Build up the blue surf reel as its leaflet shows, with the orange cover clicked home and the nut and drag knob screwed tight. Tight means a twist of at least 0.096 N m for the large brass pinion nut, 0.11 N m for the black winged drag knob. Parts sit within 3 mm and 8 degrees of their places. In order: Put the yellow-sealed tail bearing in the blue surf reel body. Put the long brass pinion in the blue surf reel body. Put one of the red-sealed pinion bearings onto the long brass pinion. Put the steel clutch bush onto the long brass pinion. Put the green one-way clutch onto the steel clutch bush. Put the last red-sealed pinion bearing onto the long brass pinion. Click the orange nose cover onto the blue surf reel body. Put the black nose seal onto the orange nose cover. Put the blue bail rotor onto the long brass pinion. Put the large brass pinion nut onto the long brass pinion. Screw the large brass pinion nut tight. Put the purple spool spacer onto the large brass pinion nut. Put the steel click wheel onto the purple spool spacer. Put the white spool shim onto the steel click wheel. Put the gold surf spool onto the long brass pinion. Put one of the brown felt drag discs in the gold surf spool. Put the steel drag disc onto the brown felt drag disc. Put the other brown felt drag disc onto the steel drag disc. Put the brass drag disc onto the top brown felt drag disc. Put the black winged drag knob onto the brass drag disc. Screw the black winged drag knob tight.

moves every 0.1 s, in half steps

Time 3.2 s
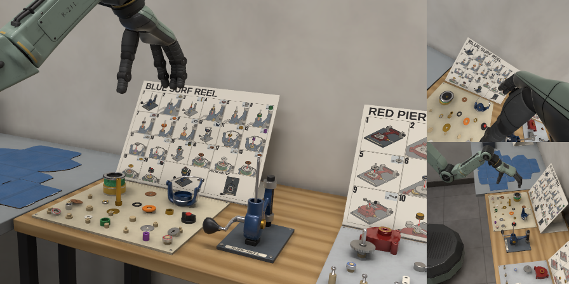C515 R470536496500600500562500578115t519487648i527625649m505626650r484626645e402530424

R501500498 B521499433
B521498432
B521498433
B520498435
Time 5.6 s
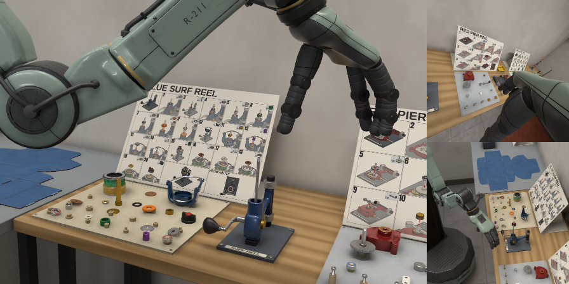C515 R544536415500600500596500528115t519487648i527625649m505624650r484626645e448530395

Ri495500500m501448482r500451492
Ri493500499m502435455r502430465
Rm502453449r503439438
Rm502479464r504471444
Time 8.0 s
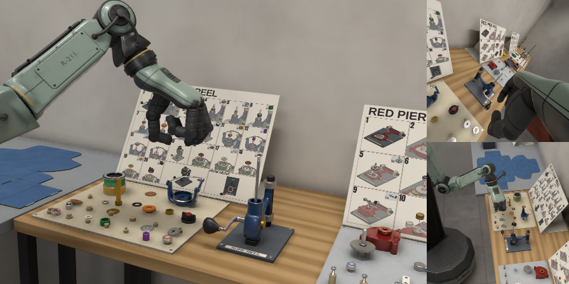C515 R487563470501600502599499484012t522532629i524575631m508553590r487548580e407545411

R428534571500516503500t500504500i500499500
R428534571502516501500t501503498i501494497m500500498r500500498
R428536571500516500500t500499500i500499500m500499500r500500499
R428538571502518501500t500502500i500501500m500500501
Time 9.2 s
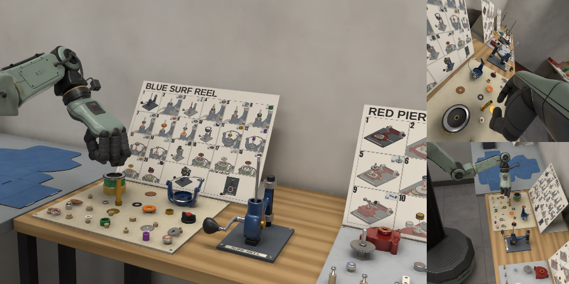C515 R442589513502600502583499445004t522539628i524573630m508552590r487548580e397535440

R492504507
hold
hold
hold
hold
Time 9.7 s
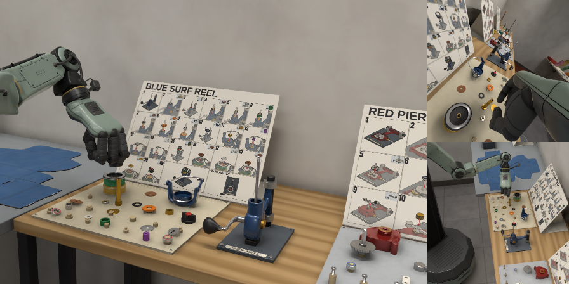C515 R441589514502600502583500444004t522539628i524573630m508552590r487548580e397534441

hold
R500502500500504500500
R500506500500510500500
R498510499500516500500
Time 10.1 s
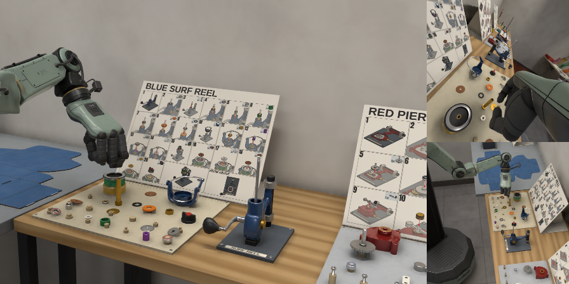C515 R441590514502600503580500440004t522539628i524573630m508552590r487548580e397534442

R497514500500522500500
R497516500500526500500
R497516500500526500500
R497518498500526500500
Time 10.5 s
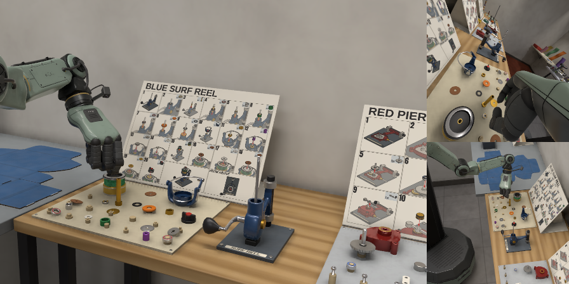C515 R440593514503600502567500426004t522539628i524573630m508552590r487548580e399530448

R498522499500524500500
R499540502500516503500
R499558502500510503500
R500552500500504500500
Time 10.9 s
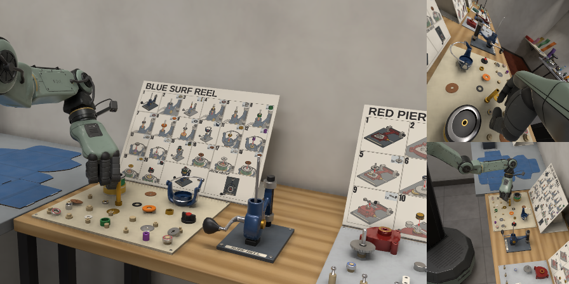C515 R440604514502600501557500418004t522539628i524573630m508552590r487548580e401525453

R498536499
R498516499
hold
R500500500
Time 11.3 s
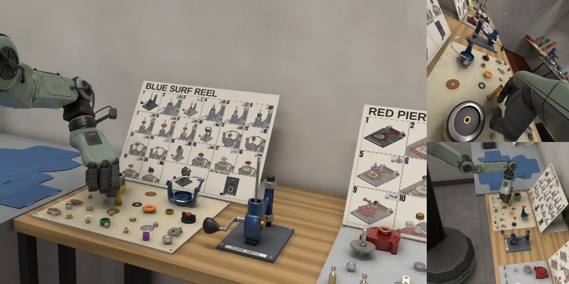C515 R440607514503600502558500418004t522539628i524573630m508552590r487548580e401524455

hold
hold
hold
hold
R500508500
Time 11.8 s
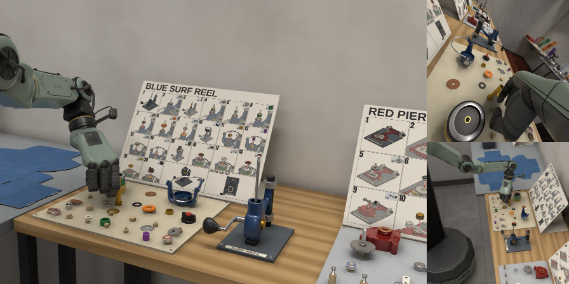C515 R440607514502600502558500418004t522539628i524573630m508552590r487548580e401524455

R500516500
R500518500
R500518500
R499516502
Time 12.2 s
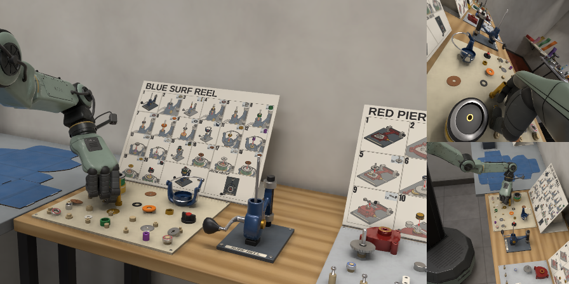C515 R440611514503600502558500418004t522539628i524573630m508552590r487548580e401522457

R500510500
R500506500
hold
hold
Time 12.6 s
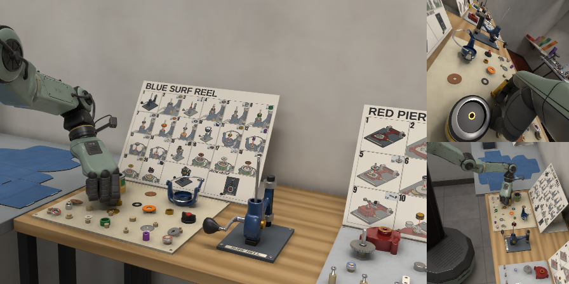C515 R440613514502600502558500418004t522539628i524573630m508552590r487548580e402521458

Rt500502500i500499500
Rt500505500i501495500
Rt500505500
Rt500504500i501495500
Rt500501499i500499499m500500499r500500499
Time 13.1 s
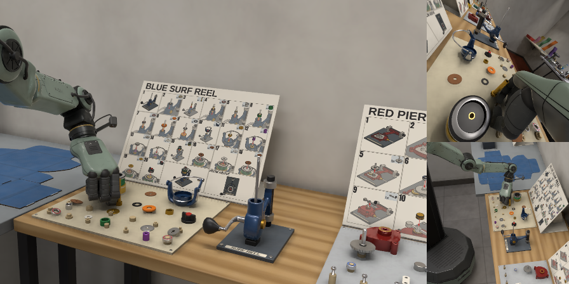C515 R440612514503600502558500418001t522542629i524571631m508552590r487548580e402521458

Rt500503498i500497498m500500496r500500496
hold
R500496500t501505498i501496498m500500496r500500496
R500492500m500500496r500500496
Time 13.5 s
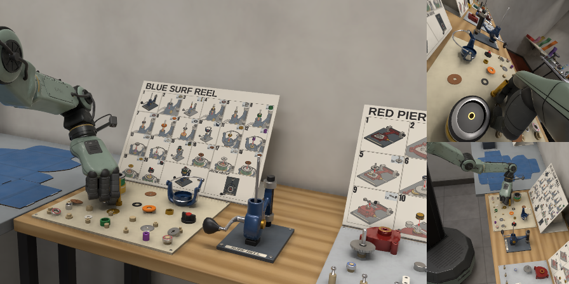C515 R440612514502600502558500418001t522542629i524571631m508552585r487548576e402521458

R500486500t501504498m500500496
R498480499t501503499i500497499m500500496r500501497
R498476499
R500476500m500500499
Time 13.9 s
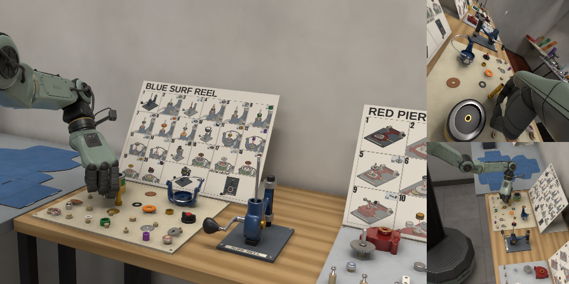C515 R440608514502600502558500418001t522542629i524571631m508552581r487549572e401524455

R503484500m500500501r500501500
R501496498
hold
hold
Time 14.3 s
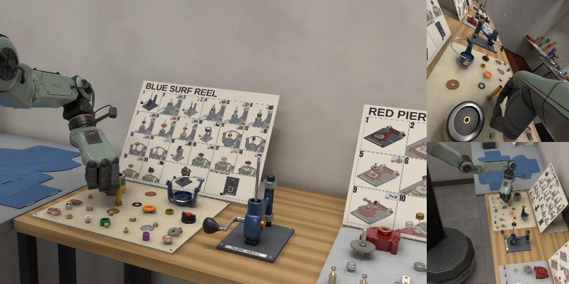C515 R440606514502600502558500418001t522542629i524571631m508552582r487550572e401524455

R500482500
R500464500500498500500
R504448498500492500500
R509442494500484500500
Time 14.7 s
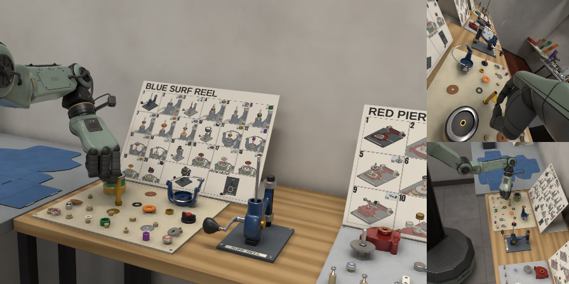C515 R440599514502600502560500420001t522542629i524571631m508552582r487550572e400527452

R513456493500476500500t500503498
R514472491500468500500t500504498m500500499
R517478491500464500500r500500499
R517478491498464499500t501505498i501496498m500501498
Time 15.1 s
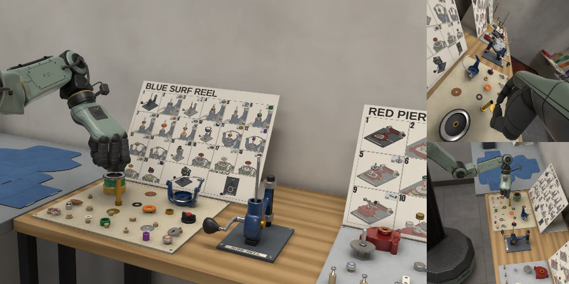C515 R443591512501600503577501436001t522542629i524571631m508552581r487550572e399533443

R517480491498464499500m500501498r499501498
R519480489500464500500m500501498
R523478487501464498500m500500498r500501498
R528478483501464498500
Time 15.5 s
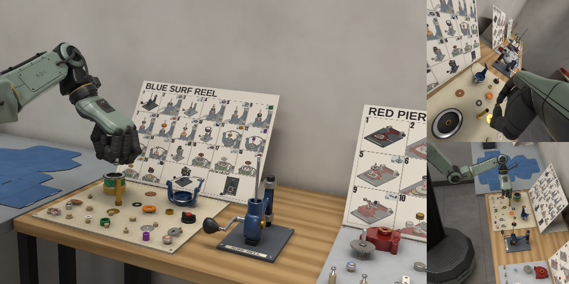C515 R449585509501600503593500463001t522542629i524571631m508553578r486551570e398539433

R539476479500466500500
R551474473500466500500
R560474468501464498500
R565474464501464498500
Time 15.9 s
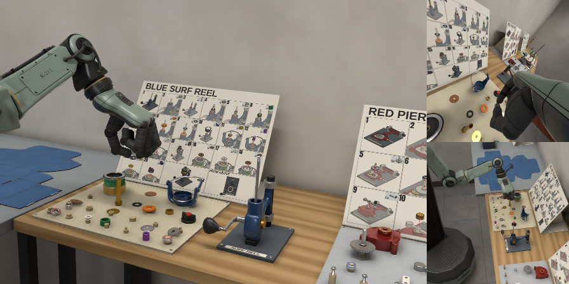C515 R460580503500600503600501490001t522542629i524571631m508553578r487551569e400543423

R565472464500466500500
R567472465501466498500
R567474465501464498500
R565472464501464498500
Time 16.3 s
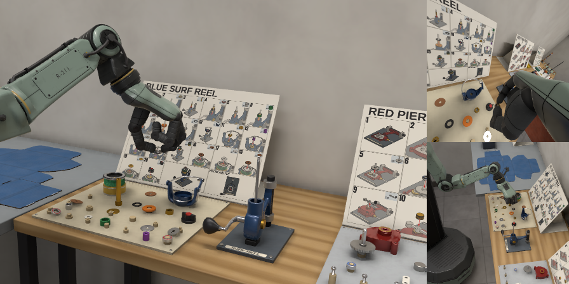C515 R475573496499600503598501518001t522542629i524571631m508553578r487551569e404544416

R566472463500466500500
R568472464500466500500
R567470465501464498500
R565472464501464498500
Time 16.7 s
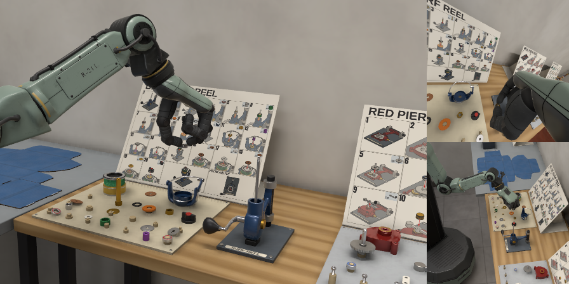C515 R490567488498600503590501544001t522542629i524571631m508553578r487551569e410544413

R567472465501466498500
R567472465500466500500
R565474464500466500500
R565474464500464500500
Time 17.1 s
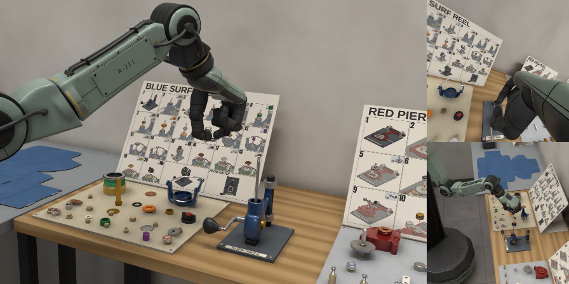C515 R505561480497600502574500567001t522542629i524571631m508553578r487551569e421541412

R565480464500464500500
R564486466500466500500
R563492467500466500500
R559496469501466498500
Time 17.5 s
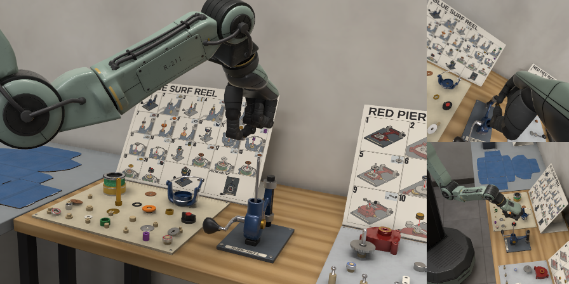C515 R519558473497600501553501585001t522542629i524571631m508553578r487551569e435535411

R548500474501472498500
R535500481500480500500
R521498489500488500500
R511498496500494500500
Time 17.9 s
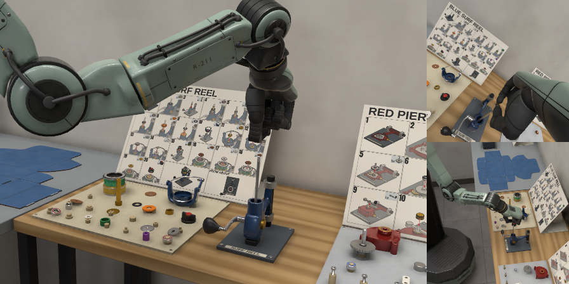C515 R526558469497600501541500591001t522542629i524571631m508553578r487551569e444530410

Rt501504498i500497499
R501500498t501503498i500498499m500500501r500499501
Rm500500502r500499502
Rm500500503r500499503
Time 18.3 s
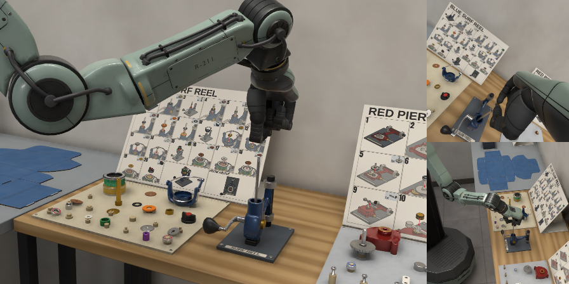C515 R527558469496600501541500591001t523542629i524571631m508553579r487550570e445529410

hold
hold
hold
R500512500
R498522499
